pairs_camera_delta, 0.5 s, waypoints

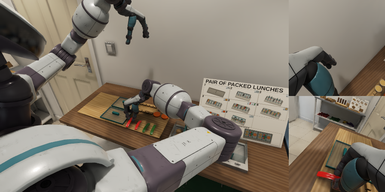R -82 137 995, -5 92 39, -87 -23 44, 2, tips 22 42 154, 24 74 155, 9 55 85. L -37 -315 865, 6 82 57, -66 45 -60, 119, tips 22 14 152, 30 -130 154, 6 -130 154. Base. Camera 716, -6 -82 -57

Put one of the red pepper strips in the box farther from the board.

R: position x=-9 y=-9 z=-28 rotation rx=+31.4 ry=+7.3 rz=-13.6 grip=-2 thumb thumb_x=+1 thumb_y=+6 thumb_z=-2 index index_x=+1 index_y=-6 index_z=-1 middle middle_x=+0 middle_y=+0 middle_z=+0 | L: position x=+0 y=+0 z=-2 rotation rx=+0.1 ry=+0.0 rz=+0.0 | base forward=+0 left=+0 turn_left=+0.0
